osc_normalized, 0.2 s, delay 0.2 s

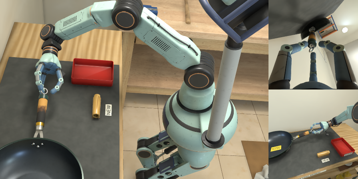R 552 151 139, -8 96 -26, -50 19 85, 36, tips 0 -26 147, 22 13 147, -22 13 147. Base. Camera 312 1032 1102, -7 -70 -72, -99 -4 13

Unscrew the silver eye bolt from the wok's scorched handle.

[0.005, 0.001, -0.003, -0.047, 0.644, -0.166, 0.50, 0.000, 0.000, 0.000, 0.000, 0.000, 0.000, 0.000, 0.000, 0.000, 0.000, 0.000, 0.000]
